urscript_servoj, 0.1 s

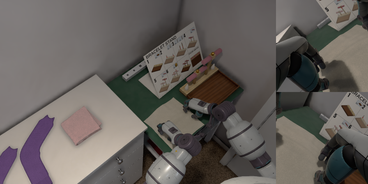R joints 24 27 -14 104 39 -58 -12, 682 -200 37, 18 9 -98, 85 49 20, 28, tips 22 34 153, 30 83 154, 6 81 154. L joints 33 13 -54 110 -23 -97 69, 587 -26 37, 18 9 -98, -91 -36 -20, 27, tips 22 -34 153, 30 -82 154, 6 -81 154. Torso joints 540. Base. Camera 52 279 1364, 53 -14 -83, -26 -97 0
servoj([0.4182, 0.4773, -0.2452, 1.8169, 0.6804, -1.0192, -0.2062]) # right
rq_move(195) # right
set_thumb([0.022, 0.034, 0.153]) # right
set_index([0.030, 0.083, 0.154]) # right
set_middle([0.006, 0.081, 0.154]) # right
servoj([0.5739, 0.2350, -0.9349, 1.9190, -0.4088, -1.6928, 1.2085]) # left
rq_move(198) # left
set_thumb([0.022, -0.034, 0.153]) # left
set_index([0.030, -0.082, 0.154]) # left
set_middle([0.006, -0.081, 0.154]) # left
set_torso([0.540])
set_base([0.000, 0.000, 0.0000])

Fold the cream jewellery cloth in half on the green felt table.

servoj([0.4721, 0.4573, -0.2713, 1.7820, 0.6396, -1.0896, -0.1694]) # right
rq_move(208) # right
set_thumb([0.021, 0.038, 0.153]) # right
set_index([0.030, 0.080, 0.154]) # right
set_middle([0.006, 0.078, 0.154]) # right
servoj([0.5970, 0.2397, -0.8949, 1.8992, -0.3156, -1.6806, 1.1736]) # left
rq_move(211) # left
set_thumb([0.022, -0.038, 0.153]) # left
set_index([0.030, -0.079, 0.154]) # left
set_middle([0.006, -0.079, 0.154]) # left
